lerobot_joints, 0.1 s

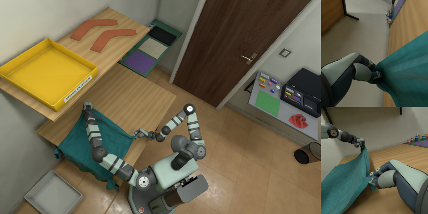R joints 112 20 65 135 22 57 24, 396 107 127, 7 86 -50, 100 -6 4, 0, tips 12 33 105, 19 41 105, 4 41 105, -10 39 102. L joints 108 39 55 58 16 -1 -84, 759 336 133, 48 17 -86, -84 37 -40, 0, tips 12 -31 105, 18 -42 106, 3 -41 106, -11 -38 103. Torso joints 624. Base. Camera -44 419 1429, 38 -40 -83, -47 -86 20
{"right_j1.pos": 112.3, "right_j2.pos": 19.8, "right_j3.pos": 64.8, "right_j4.pos": 135.5, "right_j5.pos": 22.3, "right_j6.pos": 56.6, "right_j7.pos": 24.0, "right_grip.pos": 0, "right_thumb_x.pos": 11.9, "right_thumb_y.pos": 33.5, "right_thumb_z.pos": 104.6, "right_index_x.pos": 18.6, "right_index_y.pos": 41.4, "right_index_z.pos": 105.3, "right_middle_x.pos": 4.0, "right_middle_y.pos": 41.2, "right_middle_z.pos": 105.2, "right_ring_x.pos": -10.2, "right_ring_y.pos": 38.6, "right_ring_z.pos": 102.5, "left_j1.pos": 108.0, "left_j2.pos": 39.0, "left_j3.pos": 55.3, "left_j4.pos": 58.2, "left_j5.pos": 16.2, "left_j6.pos": -0.5, "left_j7.pos": -84.3, "left_grip.pos": 0, "left_thumb_x.pos": 12.2, "left_thumb_y.pos": -31.4, "left_thumb_z.pos": 105.3, "left_index_x.pos": 18.0, "left_index_y.pos": -42.2, "left_index_z.pos": 105.5, "left_middle_x.pos": 3.0, "left_middle_y.pos": -41.5, "left_middle_z.pos": 106.2, "left_ring_x.pos": -10.8, "left_ring_y.pos": -38.1, "left_ring_z.pos": 102.5, "t1.pos": 624.0, "forward.pos": 0.0, "left.pos": 0.0, "turn_left.pos": 0.0}

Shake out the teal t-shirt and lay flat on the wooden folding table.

{"right_j1.pos": 109.7, "right_j2.pos": 20.7, "right_j3.pos": 62.4, "right_j4.pos": 134.7, "right_j5.pos": 17.6, "right_j6.pos": 56.8, "right_j7.pos": 17.4, "right_grip.pos": 0, "right_thumb_x.pos": 18.1, "right_thumb_y.pos": 68.9, "right_thumb_z.pos": 83.7, "right_index_x.pos": 14.7, "right_index_y.pos": 19.6, "right_index_z.pos": 93.0, "right_middle_x.pos": 4.3, "right_middle_y.pos": 30.6, "right_middle_z.pos": 98.7, "right_ring_x.pos": -10.2, "right_ring_y.pos": 38.5, "right_ring_z.pos": 102.5, "left_j1.pos": 106.2, "left_j2.pos": 36.3, "left_j3.pos": 54.4, "left_j4.pos": 56.0, "left_j5.pos": 16.7, "left_j6.pos": 0.4, "left_j7.pos": -83.8, "left_grip.pos": 0, "left_thumb_x.pos": 17.8, "left_thumb_y.pos": -68.9, "left_thumb_z.pos": 83.8, "left_index_x.pos": 15.0, "left_index_y.pos": -18.8, "left_index_z.pos": 92.7, "left_middle_x.pos": 4.9, "left_middle_y.pos": -29.0, "left_middle_z.pos": 98.9, "left_ring_x.pos": -10.7, "left_ring_y.pos": -38.7, "left_ring_z.pos": 102.4, "t1.pos": 624.1, "forward.pos": 0.0, "left.pos": 0.0, "turn_left.pos": 0.0}
